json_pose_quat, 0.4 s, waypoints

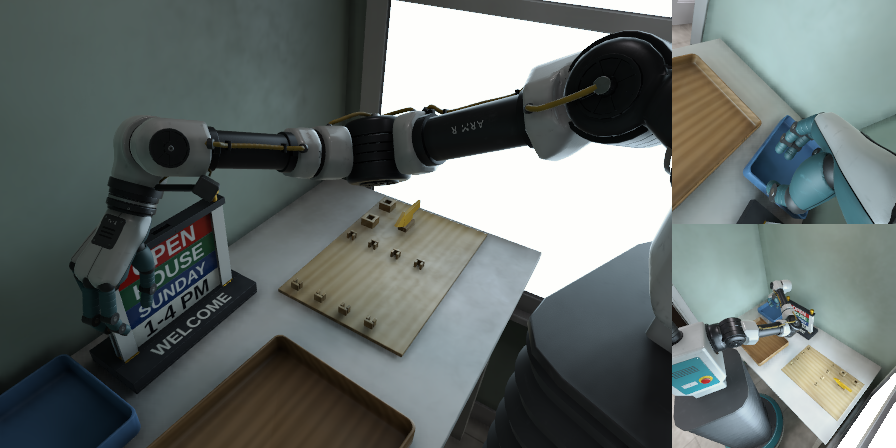R 478 -478 231, -1 0 -100, 83 55 -1, 34, tips 15 22 124, 24 71 125, 6 71 126, -10 40 65, -22 39 60. Base. Camera 499 30 698, -45 -67 -58, -84 54 3
{"arm": {"position": [0.478, -0.478, 0.231], "rotation": [0.005, -0.474, -0.880, 0.001], "gripper": 0.034, "thumb": [0.015, 0.022, 0.124], "index": [0.024, 0.071, 0.125], "middle": [0.006, 0.071, 0.126], "ring": [-0.010, 0.040, 0.065], "little": [-0.022, 0.039, 0.060]}, "base": [0.000, 0.000, 0.000]}

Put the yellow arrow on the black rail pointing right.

{"arm": {"position": [0.470, -0.482, 0.233], "rotation": [0.003, -0.474, -0.880, -0.002], "index": [0.023, 0.071, 0.125], "little": [-0.021, 0.039, 0.059]}, "base": [-0.073, -0.023, -0.157]}
